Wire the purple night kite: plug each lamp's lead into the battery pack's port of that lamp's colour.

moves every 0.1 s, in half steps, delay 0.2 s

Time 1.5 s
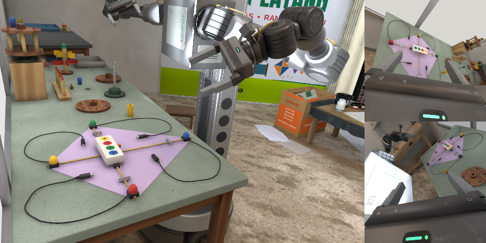C524 R445523560543541420412541474110e404519674 L513544417413548497474457587110e615536458

hold
R500494500 L500494500
R500482500e500482500 L500482500e500482500
R500464500e500464500 L500466500e500464500
R500450500e500452500 L500450500e500452500
R501446502e499450498 L501446502e499450498
R500446500e499450498 L501444502e499450498
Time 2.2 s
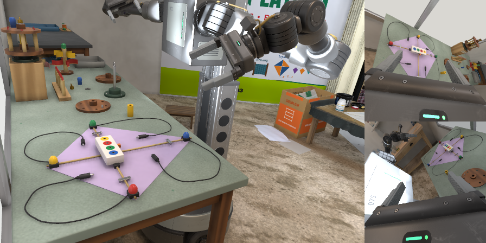C524 R445518560543541419412541474110e404515674 L512539416413549497474457587110e615533457

R500450500e500452500 L500450500e500452500
R500458500e500456500 L500458500e500456500
R500460500e501458502 L500462500e501458502
R500472500e501466502 L500472500e501466504
hold
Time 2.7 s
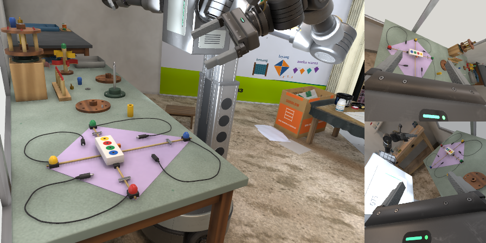C524 R445506560543541420412541474110e404503673 L513526417413549497474457587110e615521457

hold
hold
hold
hold
L487504505496506495460
L473510509491514489460
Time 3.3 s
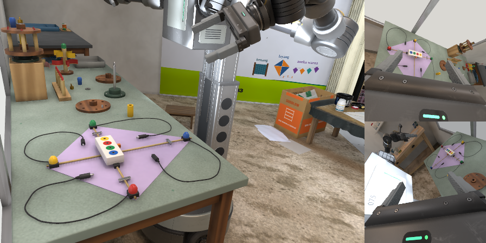C524 R445503560543541420412541474110e404499674 L513524416413549497474457587110e615516458

L458520513484522483460
L451526511484526481460
L447532513483526479460
L446534515480526478470
L445538518480528478500
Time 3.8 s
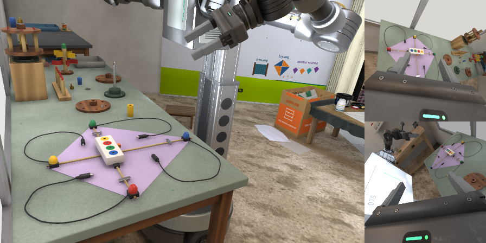C524 R445503560543541419412541474110e404499674 L505527419418557504482468593066e611511449

L444540516480528478500
L441544515481528480500
L440546516480528478500
L440548518482528477500
L440546518480526478500
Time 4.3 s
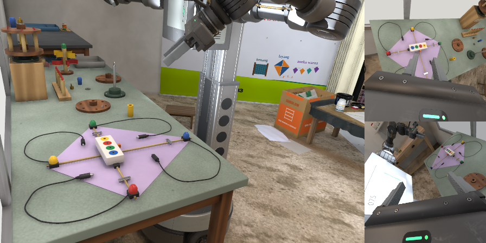C524 R445503560543541419412541474110e404499674 L491537422432573511501486599036e596502433

L438548517480526478500
L438548517481528480500
L436550517482528477500
L436550517480526478500
L434550518480528478500e371492470
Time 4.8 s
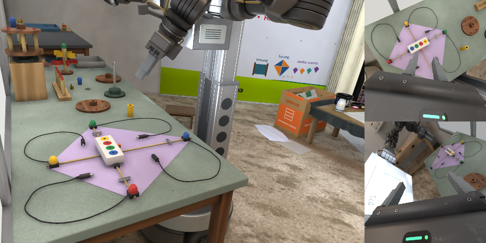C524 R445503560543541419412541474110e404498674 L476550427450586512523500597036e571497418

L436550517480528478500e371492479
L436548517481528480500e370486492
L438550518481526480500e371486500
L436550517480528478500e366474509
L440550516480528478500e367472519
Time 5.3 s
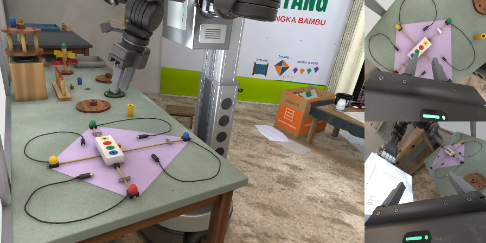C524 R445503560543541420412541474110e404498674 L460562431470595507547508588036e539495412

L441548515481528480500e373472528
L443546514481526480500e371472539
L449548512480526478500e376484546
L453546511480528478500e385500551
L457546511481528480500
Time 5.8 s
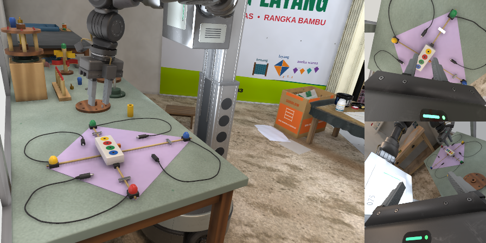C524 R445503560543541419412541474110e404498674 L445575435489599496568510573036e506488417

L461548509481528480500
L467550509480528478500
L473548507480528478500
L483540505482524481500
L490534502486520486500
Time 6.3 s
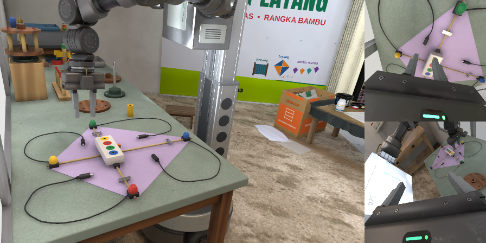C524 R445503560543541420412541474110e404498674 L434587437506598480585506552036e479491431

L496524500490514491500
L500518500493510492500
hold
L500502500
hold
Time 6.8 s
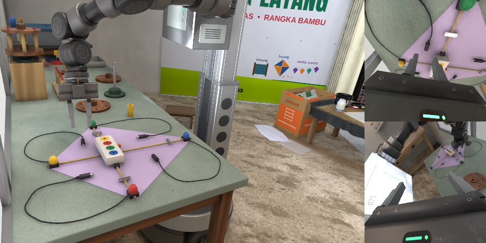C524 R445503560543541420412541474110e404498674 L431595438513594468593500538036e468497441

hold
hold
L502520499
L502542499
L502552499
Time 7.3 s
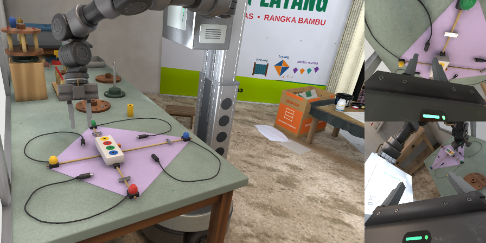C524 R445503560543541420412541474110e404498674 L431596438513593467593500537036e467497441

L500546500
L502534499
L500524500501500502500
L501516502
L501508502
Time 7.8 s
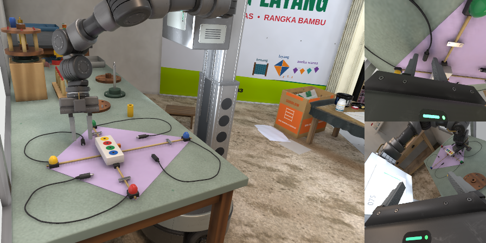C524 R445503560543541420412541474110e404498674 L432606437514593467593500537036e466504443

L500504500
hold
hold
hold
L500498500500500500464
hold
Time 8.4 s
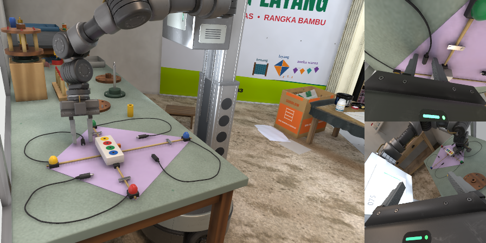C524 R445503560543541420412541474110e404498674 L432608438513594467593500537036e466506443

hold
hold
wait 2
L502486499503500501500
L502462499504498505500
L502442499511494511500
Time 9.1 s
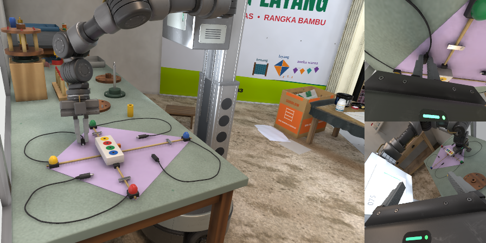C524 R445503560543541420412541474110e404498674 L431608438513594467593500537012e466506443

L506432500518490519500
L510432498525486524500
L512436497528486527500
L512446497530486527500
L514450497530486527500
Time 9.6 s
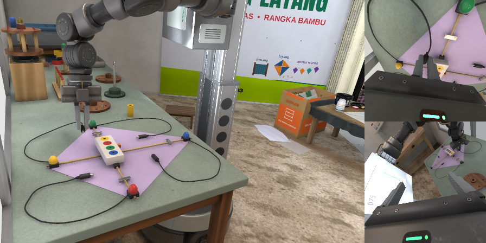C524 R445503560543541419412541474110e404498674 L432595438503598478590507543012e478496432

L514458497528484527500
L516462498528484527500
L518468497528486527500e605500462
L520472496528486527500e604506469
L520478496528486527500
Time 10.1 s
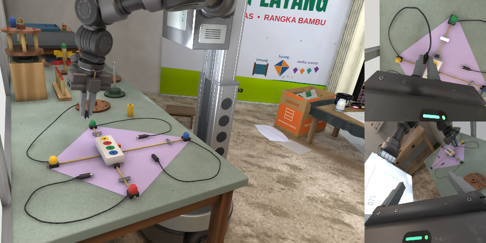C524 R445503560543541419412541474110e404498674 L436583437481598502581514557012e503493418

L520484496528486527500
L522490495528486527500
L519494494528486527500
L520500496528484527500
L518504497528484527500
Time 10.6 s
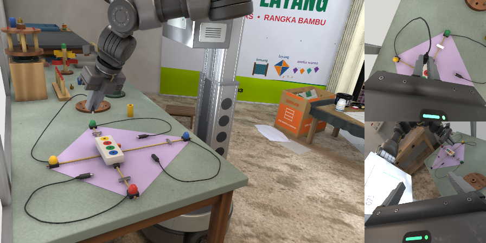C524 R445503560543541420412541474110e404498674 L441578436457588521569517570012e528497412

L518508497528486527500
L518512497526486528500
L517518495526486528500
L516524496528486527500
L514528497528486527500
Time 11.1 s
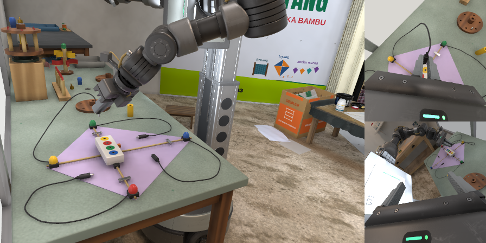C524 R445503560543541420412541474110e404498674 L445579435435569533556513582012e547503412

L510534498528484527500
L508534499526484526500
L506532498522488523500
L504530499515492516500
L502530499
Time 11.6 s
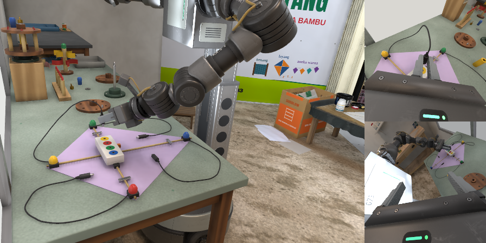C524 R445503560543541420412541474110e404498674 L449586434418544537543503590012e551510414

L501526502
hold
hold
hold
L500506500501500502500
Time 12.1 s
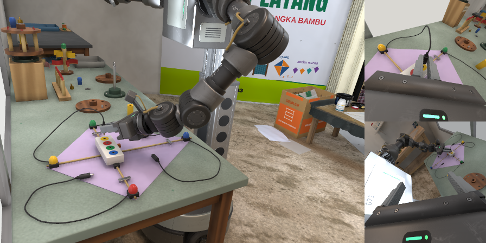C524 R445503560543541420412541474110e404498674 L449593434414535537539500592012e548517415

L502512499501500504500
L502516499
L501514497
L498514501
L500518500
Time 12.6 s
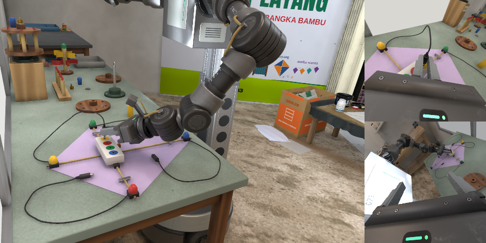C524 R445503560543541420412541474110e404498674 L449595434413534537539500592012e547519415

L501520502
L500524500
L500526500
L500526500e485510500
L500524500
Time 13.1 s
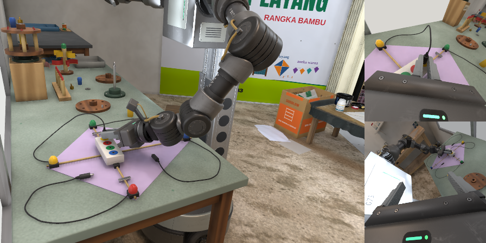C524 R445503560543541419412540474110e404498674 L449598434413533537539500592012e545521415

hold
hold
hold
L500510500
L500498500
L500496500
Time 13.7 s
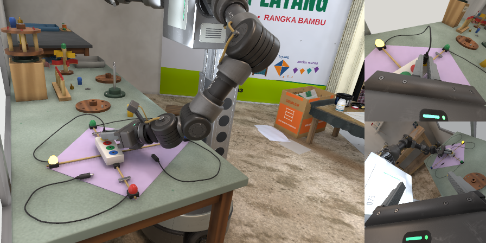C524 R445503560543541419412540474110e404498674 L449598434412531537539501592012e544523415

hold
hold
L500498500498500501522
hold
hold
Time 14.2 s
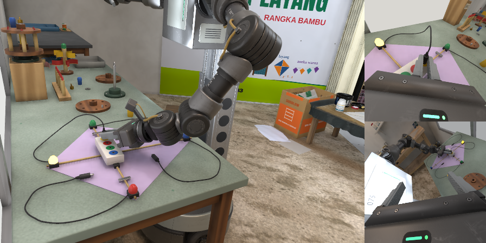C524 R445503560543541419412541474110e404498674 L449598434414534537539500592012e545521415

hold
hold
hold
L522486491
L540468482504500499500
L549452476513498490500
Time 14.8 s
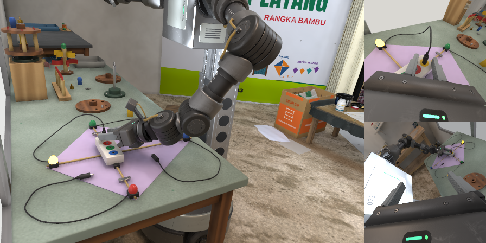C524 R445503560543541420412541474110e404498674 L449598434414534537539501592034e545520415

L538444476523500482500
L526440472526502472500
L512440471521506468500
L504444466515508464500
L495450461510510461500
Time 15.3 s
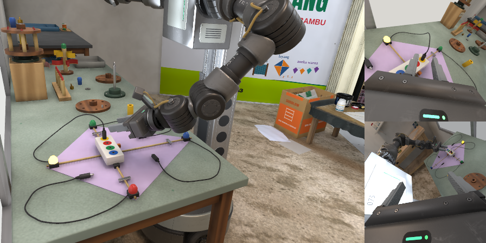C524 R445503560543541420412541474110e404498674 L459585428419540542538482591034e556510415

L488462455501510461500
L481472454495512461500
L478484451491512461500
L474492452486512460500
L475502454482510462500
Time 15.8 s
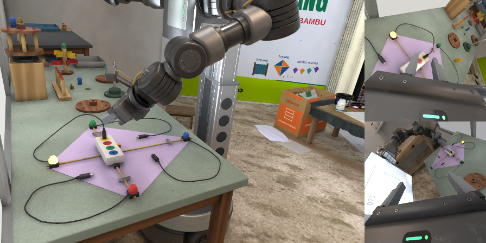C524 R445503560543541419412541474110e404498674 L457575417439562550537466587034e553503413

L476510458479510463500
L479518459477508464500
L479522459475508465500
L482528462473508466500
L484530466473506466500e390478527
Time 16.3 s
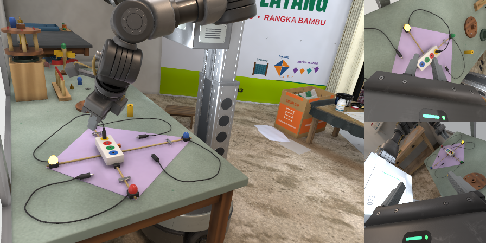C524 R445503560543541419412541474110e404498674 L452576406466584542532468589034e528498412

L485534469471506466500
L486536471471504466500
L490538474469504467500
L491540478469504467500
L493542483470502469500
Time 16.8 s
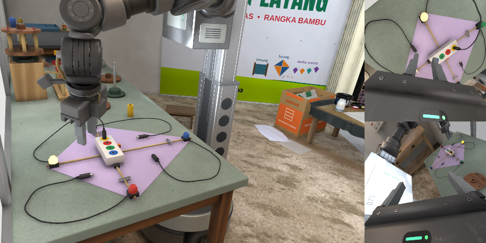C524 R445503560543541419412541474110e404498674 L448584398493597523529480594034e502494418

L495542487471502471500
L498536490474500474500
L500530494478500479500
L500522496483500485500
L499516498487500490500
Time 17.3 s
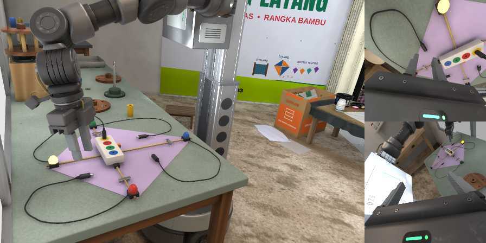C524 R445503560543541420412541474110e404498674 L447593394518598500527495596034e481500430

hold
hold
hold
hold
L502520499499502498517
L501540497
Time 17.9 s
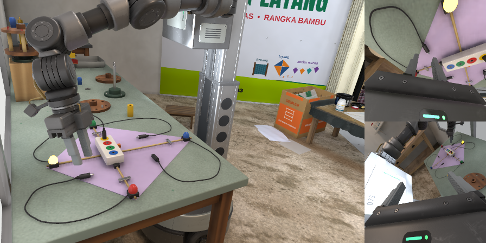C524 R445503560543541420412541474110e404498674 L447596394524597493526500596034e475504434

L500550500502502499500
L497544499
L500536500
L500526500
L500514500
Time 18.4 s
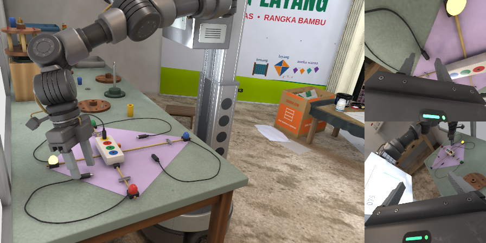C524 R445503560543541420412541474110e404498674 L447605394525597494527499596051e472512438

L500508500
L500504500
hold
hold
hold
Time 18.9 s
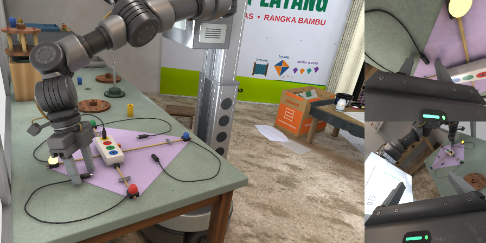C524 R445503560543541420412541474110e404498674 L447608394525597493527500596051e471516440

L500500500499500498460
L500500500499500498460
L500500500500500500460
L500498500500500500464
hold
L500500500
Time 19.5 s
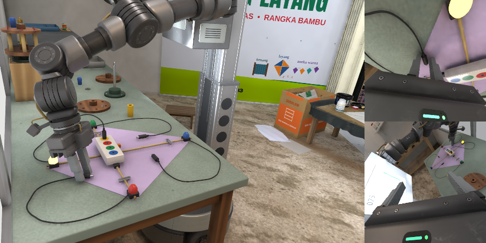C524 R445503560543541419412541474110e404498674 L447608394525597493527500596015e471517441

hold
hold
hold
hold
L503486501501500504500
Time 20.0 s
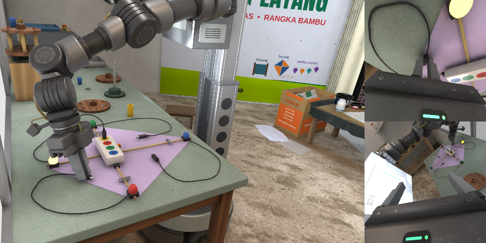C524 R445503560543541420412541474110e404498674 L447608394525596493528500596012e470517441

L501462504501500508500
L502440506504500516500
L502426510509500527500
L504426516512500536500
L505430522512500540500
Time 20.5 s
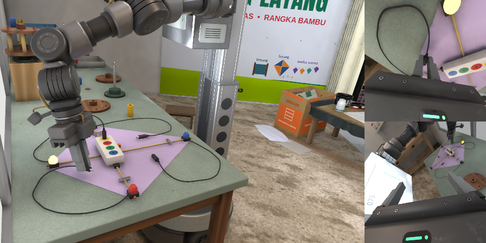C524 R445503560543541420412541474110e404498674 L447600395518598495528500596012e477507433

L505440528512500540500
L504448531512500540500
L505456535514500540500
L506462536514500540500
L508468540515500542500
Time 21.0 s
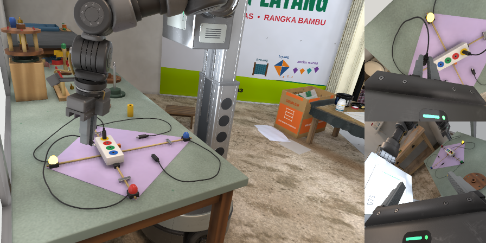C524 R445503560543541420412541474110e404498674 L448585401484599504528501596012e511494415

L508476540512500540500
L508482542512500540500
L508488542512500540500
L508494542514500540500
L508500542514500540500
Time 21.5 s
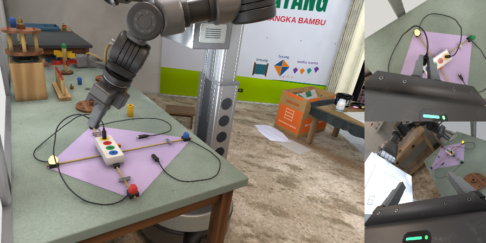C524 R445503560543541420412541474110e404498674 L449578410452587513527501596012e538497412

L508506540512500540500
L509514537512500540500
L508520536513500542500
L507524534513500542500
L508532529512500540500
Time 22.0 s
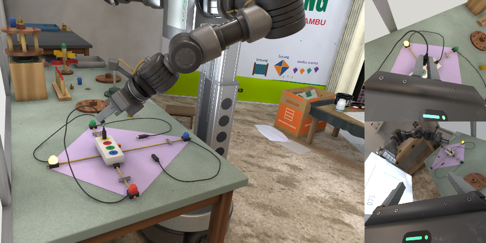C524 R445503560543541420412541474110e404498674 L451578420426564521527500596012e556502414

L507538523512500540500
L505540517509500537500
L503538514507500534500
L502534510505500524500e455550501
L502532506
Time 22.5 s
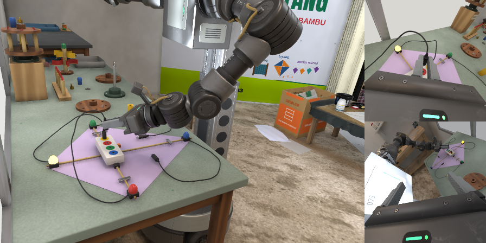C524 R445503560543541420412541474110e404498674 L452586426409533526527500596012e554510414

L499524503501500504500
hold
hold
hold
L500504500
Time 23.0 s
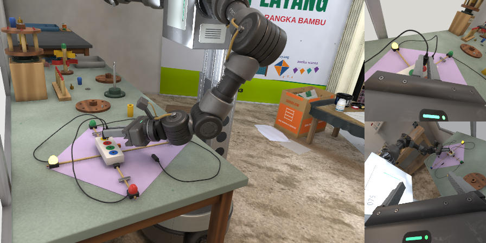C524 R445503560543541420412541474110e404498674 L453592427407526526527500596012e547519415

L500510500499500503500
L501514502
L501514502
L502516499
L500518500
L500520500
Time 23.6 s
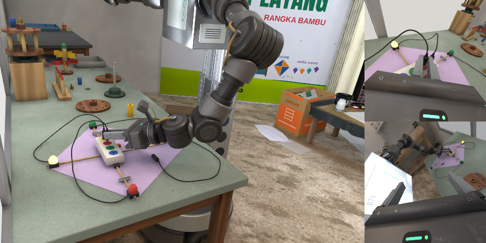C524 R445503560543541420412541474110e404498674 L453595427407525526527501596012e546521415

L500522500
L500524500501500497500
L500524500
L500524500
hold
